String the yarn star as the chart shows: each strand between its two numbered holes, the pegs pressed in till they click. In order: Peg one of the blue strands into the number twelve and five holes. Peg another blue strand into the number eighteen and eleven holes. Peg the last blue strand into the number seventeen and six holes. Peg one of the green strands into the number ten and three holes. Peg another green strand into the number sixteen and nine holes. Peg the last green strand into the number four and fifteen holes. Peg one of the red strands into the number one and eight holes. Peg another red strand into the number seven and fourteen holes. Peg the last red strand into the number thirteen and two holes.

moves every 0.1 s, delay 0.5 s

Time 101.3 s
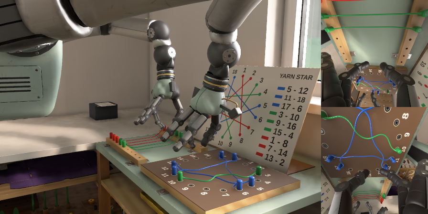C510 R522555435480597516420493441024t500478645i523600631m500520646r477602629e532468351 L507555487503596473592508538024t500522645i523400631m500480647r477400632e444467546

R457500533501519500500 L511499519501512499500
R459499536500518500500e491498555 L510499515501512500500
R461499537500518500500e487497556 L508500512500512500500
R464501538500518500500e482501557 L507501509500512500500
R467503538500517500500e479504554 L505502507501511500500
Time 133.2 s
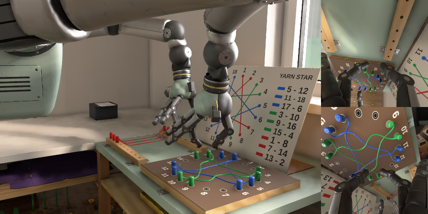C510 R527555434494597525400493502024t500478645i523601631m500520646r477601631e532472341 L521555486506596474587508549024t500522645i523397629m500480647r477397629e453467541

R459500534500504500500 L496499524501512500500
R460500534500504500500 L496499522500512500500
R461499535501504500500e487498551 L495499520500512500500e503493496
R462499536501504500500e483497550 L495500518501511500500
R463499536501504500500e480499549 L495499517501511500500
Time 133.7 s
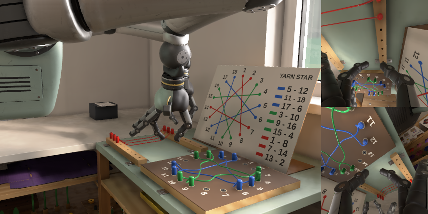C510 R504555451496597526401493509024t500478645i523601631m500520646r477601631e534472363 L518555504500596472596508526024t500522645i523397629m500480647r477397629e448466543

R463499537500503501500 L494499516500511500500
R465500537500503501500 L493500514500511500500
R468502536501503500500 L493502512501511500500
R473504532501503499500 L493503510500509500500
R478507528501503500500 L493507508500507500500
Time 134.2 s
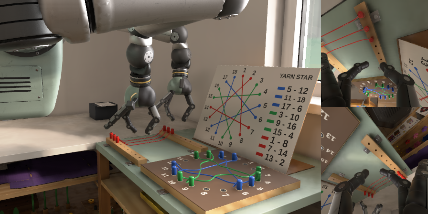C510 R482555472498597526402493517024t500478645i523601631m500520646r477601631e528471393 L516555516494596474600508504024t500522645i523397629m500480647r477397629e449463542

R484511520501502500500 L495512505501505500500
R490515512 L497515502501504500500
R495516505 L498515500
R498515500 L499515499
R500512499 L499513499
